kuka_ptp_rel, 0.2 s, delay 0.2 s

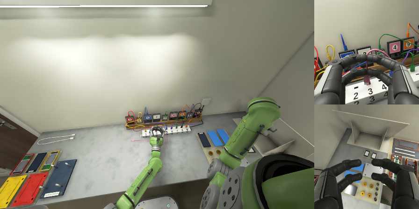R joints 46 2 43 105 100 148 -135, 356 -593 331, 16 -62 -77, -97 -26 1, 20, tips 18 -18 131, 18 18 131, -18 18 131, -18 -18 131. L joints -44 -5 10 73 56 42 3, 562 -84 129, 98 -20 7, -19 -96 -20, 0, tips 19 6 131, 18 -6 131, -18 -6 131, -18 9 131. Torso joints 804. Base. Camera 114 -14 805, 71 -11 -69, -15 -99 0

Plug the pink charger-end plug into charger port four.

R: PTP_REL {A1 -0.12, A2 -0.26, A3 0.30, A4 0.12, A5 -0.30, A6 0.22, A7 -0.17}
R: GRIP(20.5)
L: PTP_REL {A1 0.03, A2 7.57, A3 -3.47, A4 -8.67, A5 -2.93, A6 4.76, A7 4.79}
L: SET_thumb({thumb_x 0.0, thumb_y -1.1, thumb_z -1.0})
L: SET_index({index_x 0.0, index_y 1.0, index_z -1.0})
L: SET_middle({middle_x 0.0, middle_y 1.0, middle_z -1.0})
L: SET_ring({ring_x 0.0, ring_y -1.0, ring_z -2.0})
